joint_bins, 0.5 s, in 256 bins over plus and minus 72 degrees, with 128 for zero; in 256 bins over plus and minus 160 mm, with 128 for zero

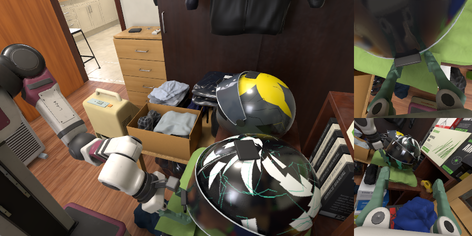R joints 49 40 40 119 -84 78, 609 -256 213, 38 92 -3, 88 -36 31, 100. L joints 32 -7 89 155 83 -153, 586 114 70, 62 24 -74, 35 -94 0, 52. Torso joints 664. Camera 697 -127 577, -32 72 -62, 93 35 -8

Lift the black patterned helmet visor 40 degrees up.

128 128 128 128 128 128 255 131 128 138 128 141 124 132 128
